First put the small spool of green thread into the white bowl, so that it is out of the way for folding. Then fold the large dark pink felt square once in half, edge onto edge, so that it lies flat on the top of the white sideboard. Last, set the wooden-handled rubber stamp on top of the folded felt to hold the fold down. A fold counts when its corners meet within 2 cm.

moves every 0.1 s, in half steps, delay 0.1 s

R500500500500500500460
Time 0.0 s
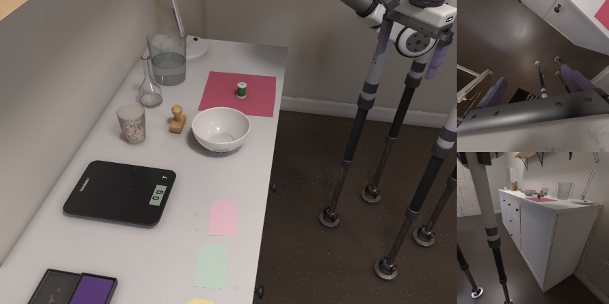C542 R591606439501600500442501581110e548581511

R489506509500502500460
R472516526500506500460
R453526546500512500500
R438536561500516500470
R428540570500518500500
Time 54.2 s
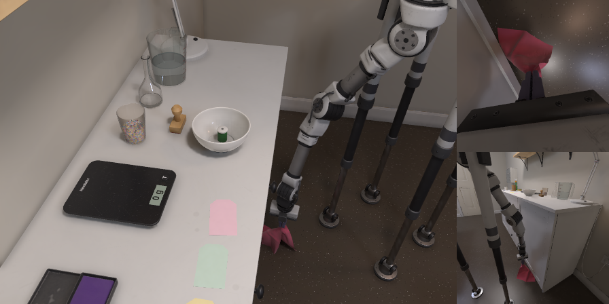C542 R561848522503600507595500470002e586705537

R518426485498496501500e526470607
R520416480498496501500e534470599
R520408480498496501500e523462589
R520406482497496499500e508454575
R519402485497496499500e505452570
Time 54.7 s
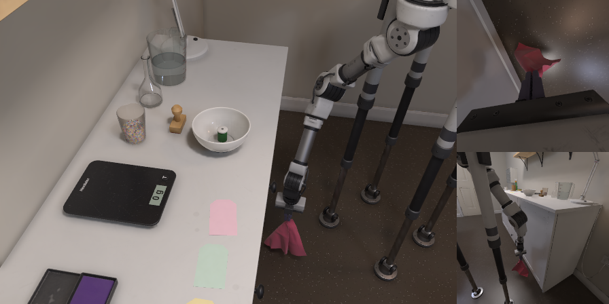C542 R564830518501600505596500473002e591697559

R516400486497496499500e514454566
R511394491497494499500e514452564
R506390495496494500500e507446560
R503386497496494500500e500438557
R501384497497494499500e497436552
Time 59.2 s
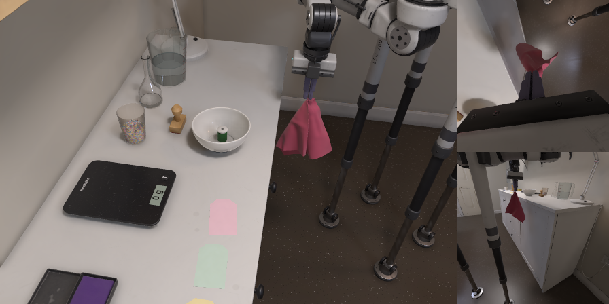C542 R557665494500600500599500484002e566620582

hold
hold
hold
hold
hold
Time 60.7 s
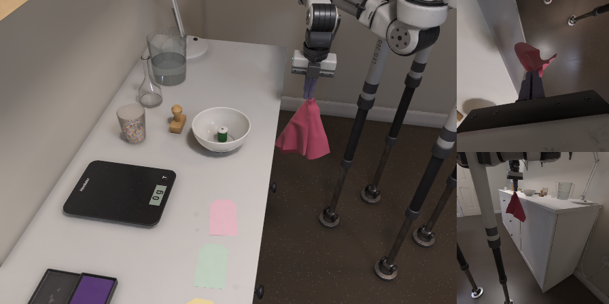C542 R557665494500600500599500484002e566620582

hold
hold
hold
hold
hold
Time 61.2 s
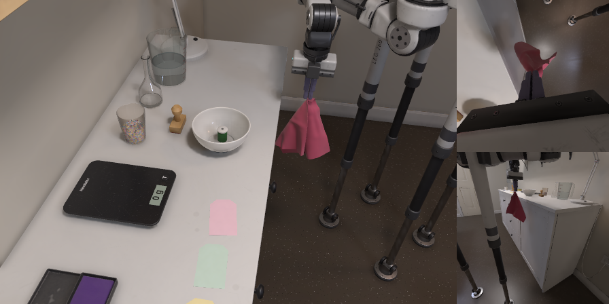C542 R557665494500600500599500484002e566620582

hold
hold
hold
hold
hold
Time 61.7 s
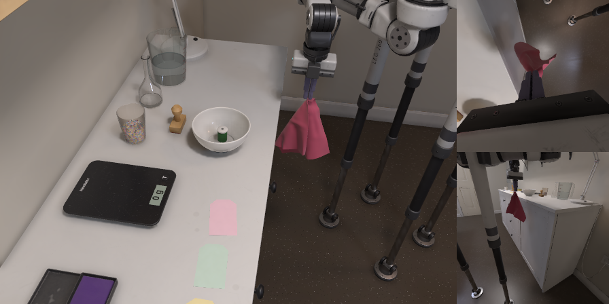C542 R557665494500600500599500484002e566620582

hold
hold
hold
hold
hold
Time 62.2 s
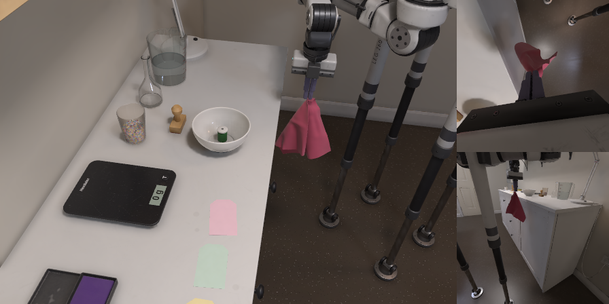C542 R557665494500600500599500484002e566620582

hold
hold
hold
hold
hold
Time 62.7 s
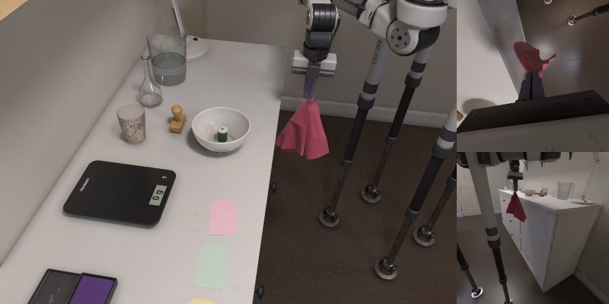C542 R557665494500600500599500484002e566620582

hold
hold
hold
hold
hold
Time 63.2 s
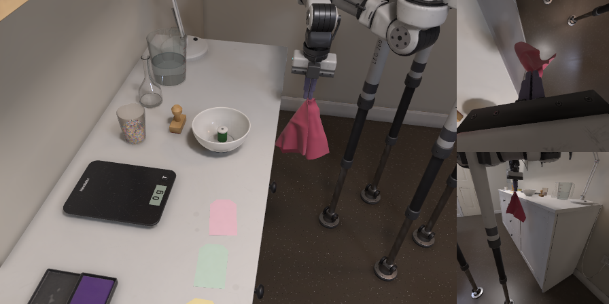C542 R557665494500600500599500484002e566620582

hold
hold
hold
hold
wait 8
R503500521500492500500
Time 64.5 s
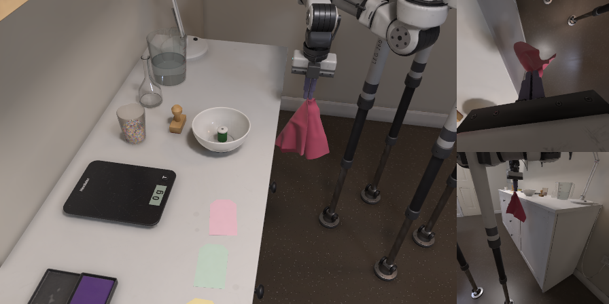C542 R557665494500600500599500484002e566620582

R504500542500482500500
R506500561500474500500e570492552
R506500566500472500500e579490554
R506502567500470500500e582502551
R503504565499472498500e577518544
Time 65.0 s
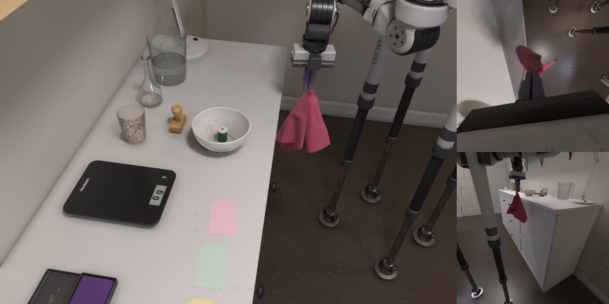C542 R558665506499600500600501501002e578620591

R499508562500472500500e576506536
R498510558502474499500e571494531
R497510552502478499500e562496525
R497508541500482500500
R497504523
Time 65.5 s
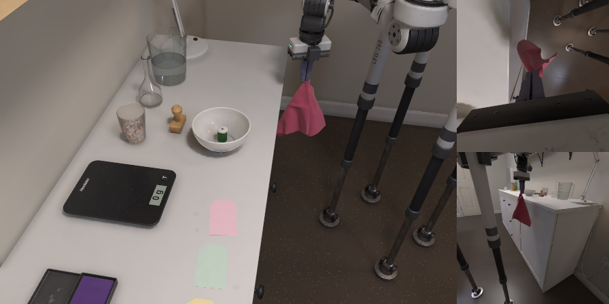C542 R558667521500600500597500523002e597621600

R500502509500496500500
hold
hold
hold
hold
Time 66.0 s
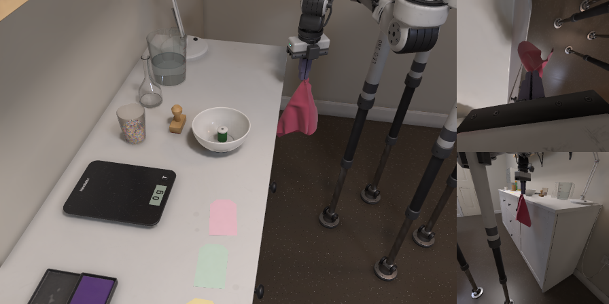C542 R558668523500600499596501527002e600623601

hold
hold
hold
hold
hold
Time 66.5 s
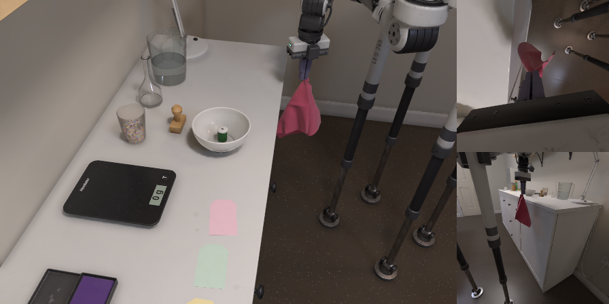C542 R558668523500600499596501526002e600623601

hold
hold
hold
hold
hold
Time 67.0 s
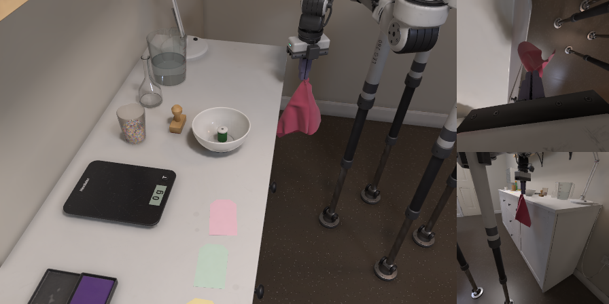C542 R558668523500600499596501526002e600623601

hold
hold
hold
hold
hold
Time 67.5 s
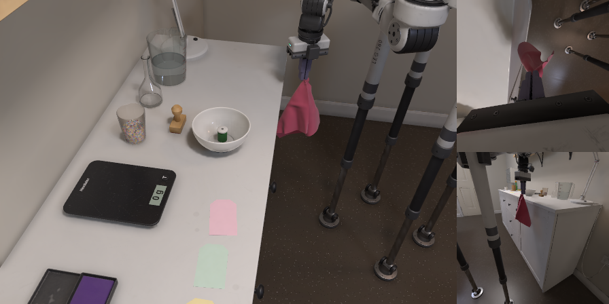C542 R558668523500600499596501526002e600623601

hold
hold
hold
hold
hold
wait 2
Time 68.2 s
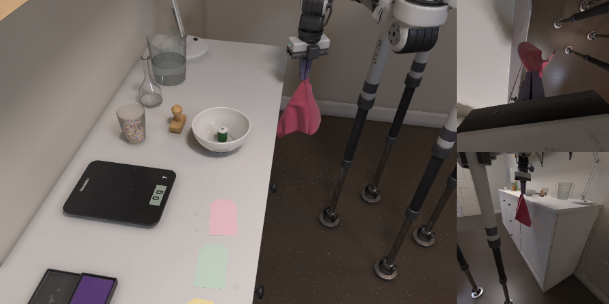C542 R558668523500600499596501526002e600623601

hold
hold
hold
hold
hold
R484504503
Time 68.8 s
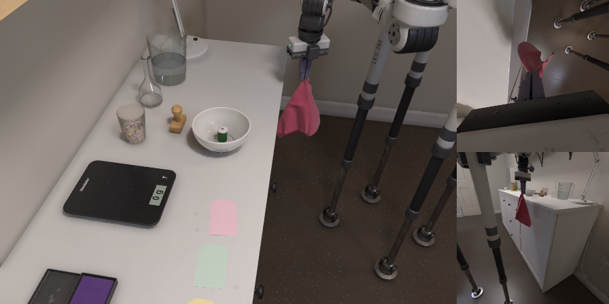C542 R558668523500600499596501526002e600623601

R470510507
R460514509
R460514509
R459512507
R459510507
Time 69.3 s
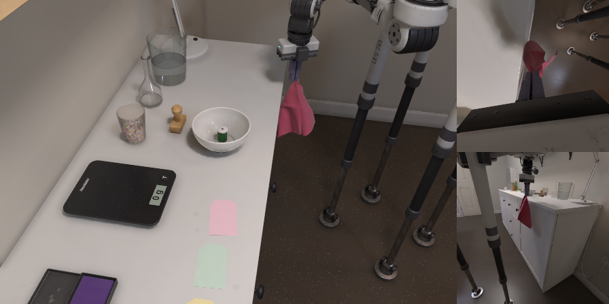C542 R550670524500600499596500526002e598624601

R458510508501502502500
R458508508
R457506506
R455504507500500500500
R453502508
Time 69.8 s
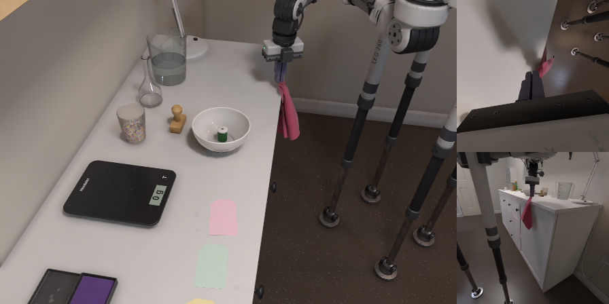C542 R539673526499600500597501526002e593625599

R454500510500502500500
R453500508
R453500508
R451500509
R452500511
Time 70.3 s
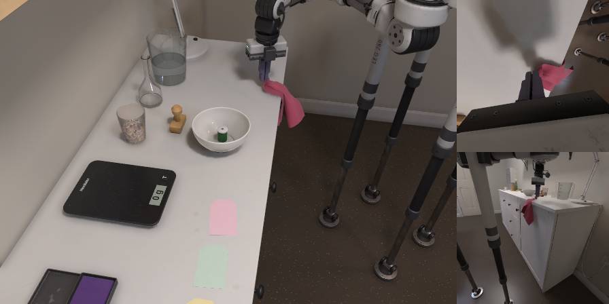C542 R527673528500600499597500525002e587624596

R453500508
R453500508501502502500
R454502505
R454502505500500500500
R454500501500496500500
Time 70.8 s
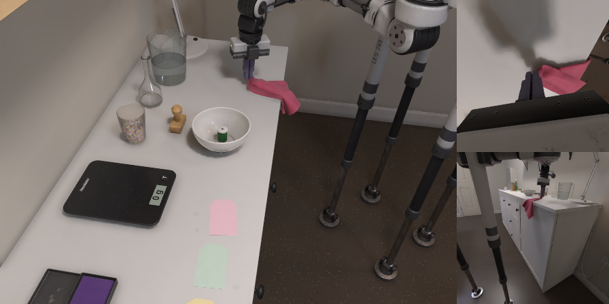C542 R516673530500600499597500524002e581624593

R454498501
R454500496501496502500
R456500496501494502500
R459500492501492502500
R465500491500494500500
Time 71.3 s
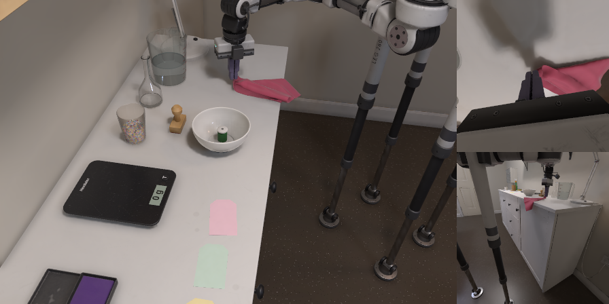C542 R504673530500600499596500528002e574623588

R478500495500496500500
hold
hold
hold
hold
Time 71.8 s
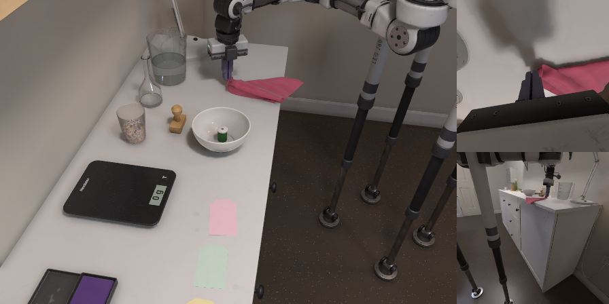C542 R501673529500600500595500530002e570623586

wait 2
R490502487
R479502472500498500500
R472502462
R472502462500498500500
R472502462500498500500
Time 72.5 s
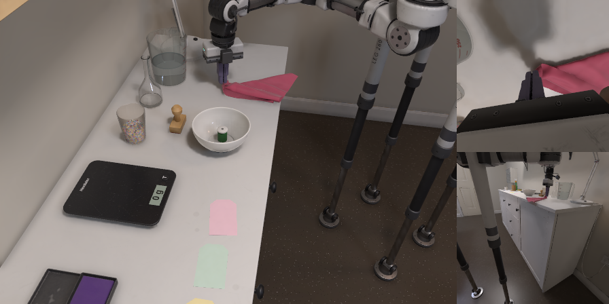C542 R496673523500600499595500531002e566623582

R470504463
R470504463501498502500
R470502463501496502500
R471500460
R471502460
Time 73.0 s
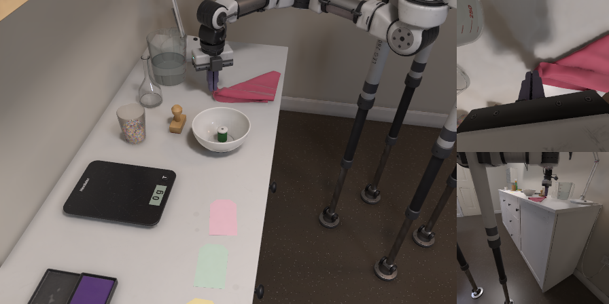C542 R489674514500600500594500533002e558622574

R472502462500498500500
R471502465
R474502468500498500500
R480502474
R486502484
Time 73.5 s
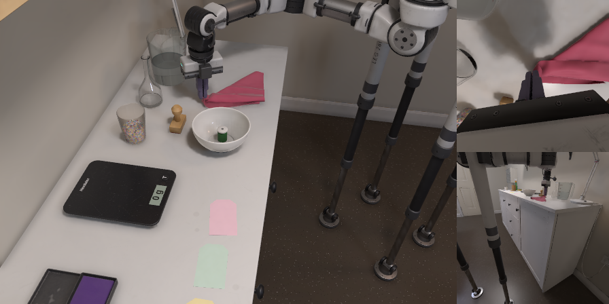C542 R482675505500600500594500534002e551622564

R491500491
hold
hold
hold
R500500500500498500538
hold
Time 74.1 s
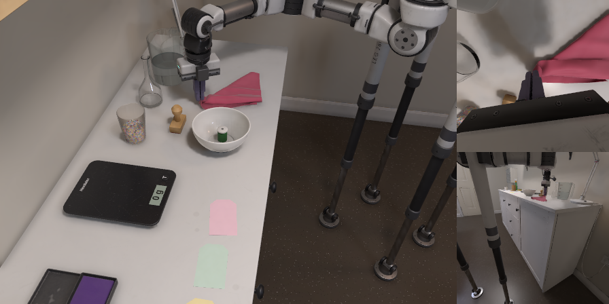C542 R481675503500600500594500534002e549622562

hold
hold
hold
hold
hold
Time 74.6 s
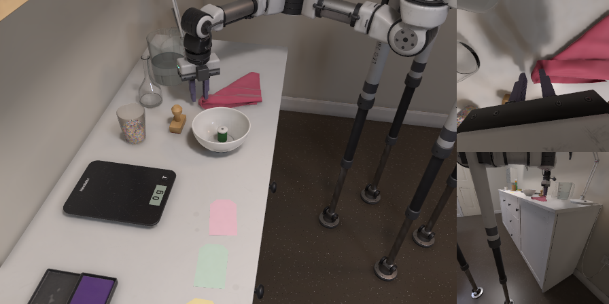C542 R481675503500600500594500535033e549622562

hold
R502488499
R502466499
R509446500e503480503
R525436502
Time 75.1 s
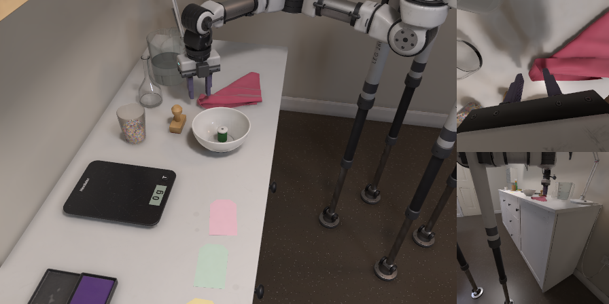C542 R481670503500600500594500535040e549621562

R550444504
R572456505
R588470504
R592474504
R583478504
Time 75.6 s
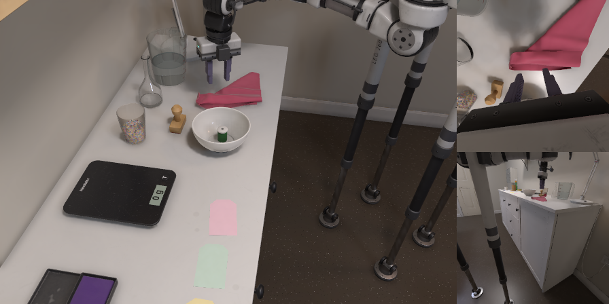C542 R497659504499600500594501535040e555615569

R565482503e534468531
R541490503e527462521
R522494501
R509498500
hold
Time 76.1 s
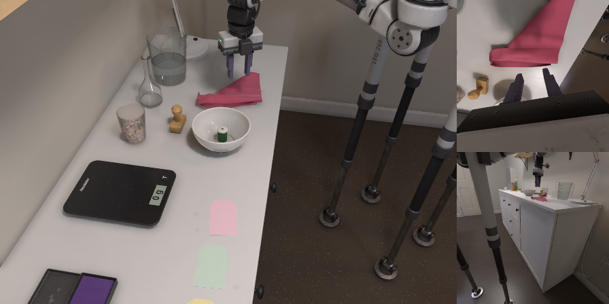C542 R509655505499600500594500535040e562609576

R500500500
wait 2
R503502501500510500492
R507504501498520501500
R511508504498530501500
R513510505500536500500
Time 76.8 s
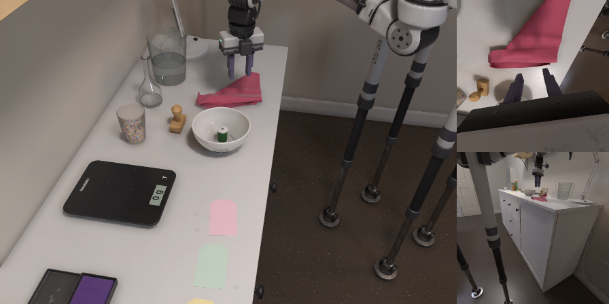C542 R510655505500600500596500529040e563609577

R515512504500542500500
R515510504500542500500
R515512504500542500500
R515512504500540500500
R515512504500540500500
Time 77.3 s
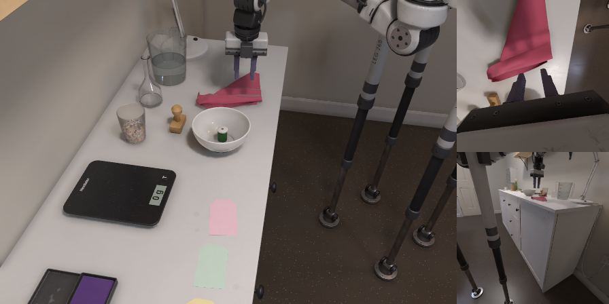C542 R513658506499600500600501495032e565608579

R515510504500542500500
R515510504498542501500
R515510504498540501500
R515510504500540500500
R515510504499542498500
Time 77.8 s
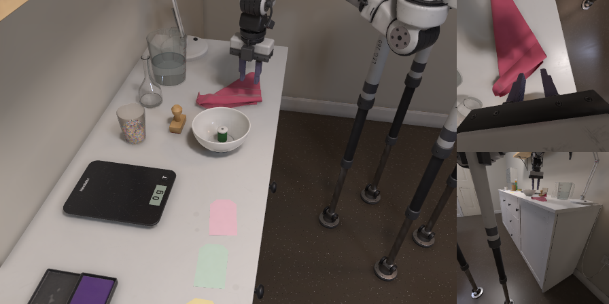C542 R517661507499600499592501460032e568607581

R515512504500542500500
R515512504500542500500
R515510504500540500500
R515510504500540500500
R513512505500540500500
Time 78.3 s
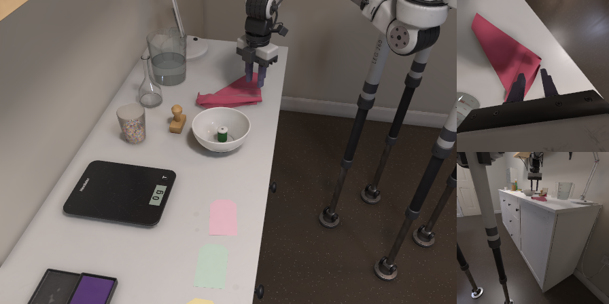C542 R521664508500600500571500430032e571606583

R515512504500542500500
R515510504500542500500
R515510504500542500500
R515510504500540500500
R512510503498538501500
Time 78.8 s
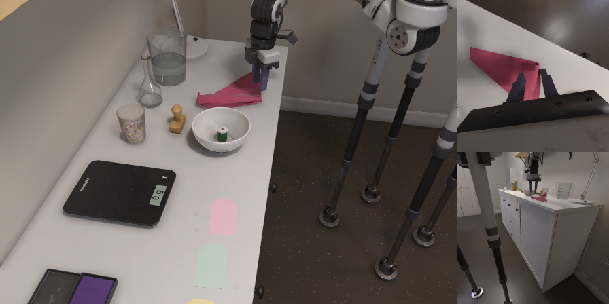C542 R525666509500600500541500409032e573604585

R510508502498530501500
R508506503500522500500
R503502503500512500500
R503502501
hold
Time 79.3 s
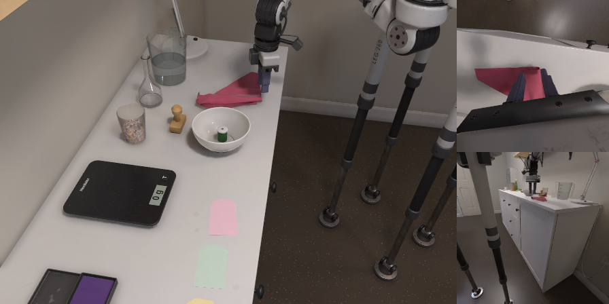C542 R527668510499600500518500402032e575603586

hold
hold
R496518495501506497500
R495536494501512497500
R495542494502510499500
R499534498500506500500
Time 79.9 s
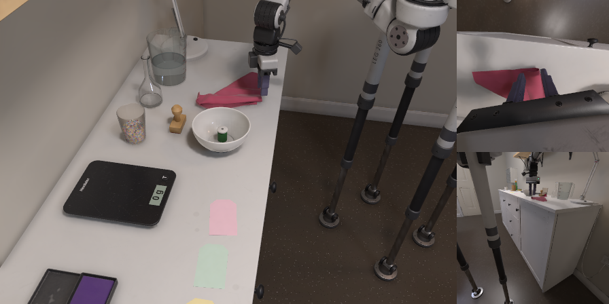C542 R526672509500600500514500401032e574604585

R500526500
R500522500
R500514500
R500506500
hold
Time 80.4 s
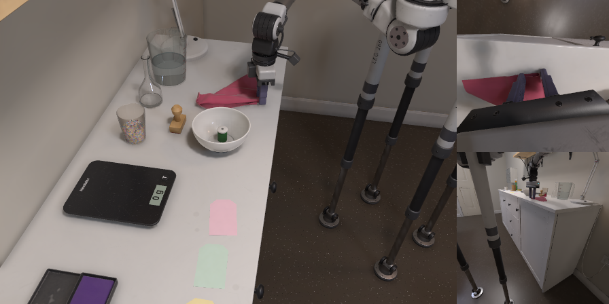C542 R526679509500600500512500401032e572607585

hold
hold
R500500500500500500496
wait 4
R500500500500500500496
hold
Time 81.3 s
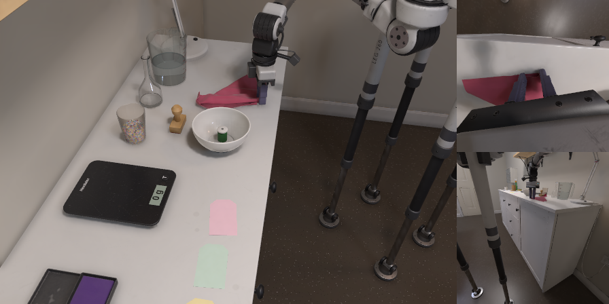C542 R526679509500600500512500401028e572607585

R500500500500500500496
hold
R500500500500500500496
hold
R500500500500500500496
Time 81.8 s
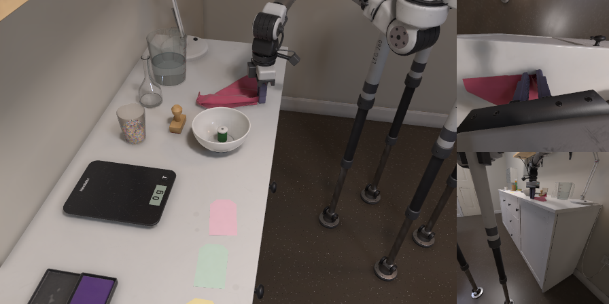C542 R526679509500600500512500401016e572607585

hold
R500502500500500500497
hold
R500500500500500500497
hold
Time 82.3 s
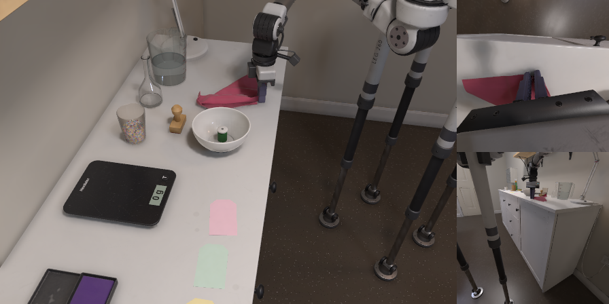C542 R526679509500600500512500401008e572607585

R500500500500500500497
hold
hold
R494484505500496500506
R487466510502490499500
